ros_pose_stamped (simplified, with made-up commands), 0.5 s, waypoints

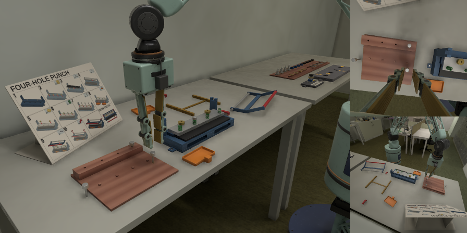R 718 -476 98, -3 0 -100, -100 0 3, 30. Base. Camera 1210 102 486, -66 -65 -39, -70 71 0
pose: {position: {x: 0.7182, y: -0.4765, z: 0.0978}, orientation: {x: 0.706, y: -0.708, z: -0.011, w: 0.008}}
gripper: {position: 0.0304}
base: {forward: 0.0000, left: 0.0000, turn_left: 0.000}

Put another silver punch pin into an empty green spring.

pose: {position: {x: 0.7244, y: -0.4767, z: 0.0654}, orientation: {x: 0.698, y: -0.716, z: -0.001, w: -0.001}}
